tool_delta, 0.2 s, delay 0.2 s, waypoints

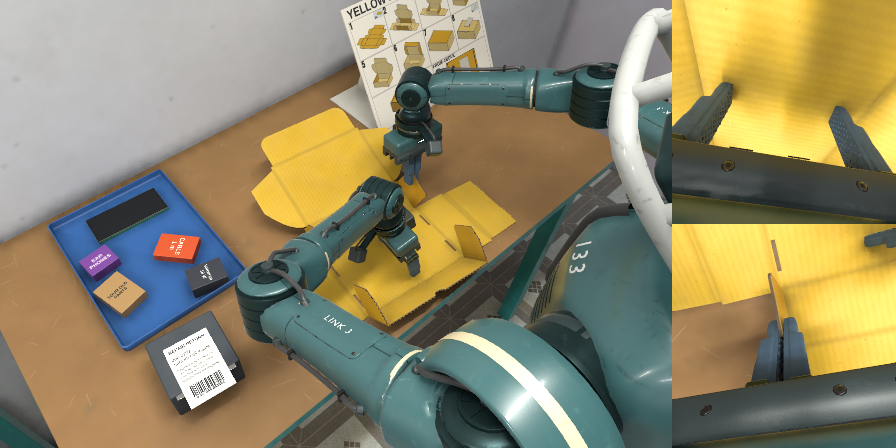R 151 801 769, 6 99 -10, -83 0 -55, 3. L 119 862 620, 24 96 15, -55 0 84, 92. Base. Camera 879, 0 78 63, 100 1 0

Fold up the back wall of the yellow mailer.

R541499503501470501501 L506501510499501498501 B500500500
